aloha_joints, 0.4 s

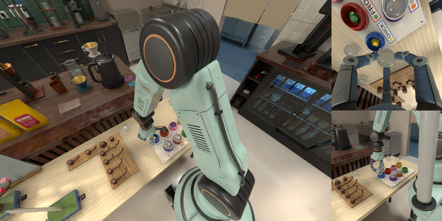R joints -14 23 130 -4 21 -102, 343 87 103, 0 0 -100, -48 88 0, 40, tips 0 -29 146, 25 14 146, -23 13 146. Torso joints 289. Base. Camera 35 169 754, 52 -34 -78, -54 -84 0
[-0.236, 0.393, 2.270, -0.073, 0.360, -1.773, 0.28, 0.000, -0.029, 0.146, 0.025, 0.014, 0.146, -0.023, 0.013, 0.146, 0.289, 0.000, 0.000, 0.000]

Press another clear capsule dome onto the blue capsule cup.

[-0.130, 0.419, 2.231, -0.053, 0.364, -1.880, 0.18, 0.000, -0.015, 0.140, 0.007, 0.002, 0.137, -0.005, 0.003, 0.138, 0.289, 0.000, 0.000, 0.000]
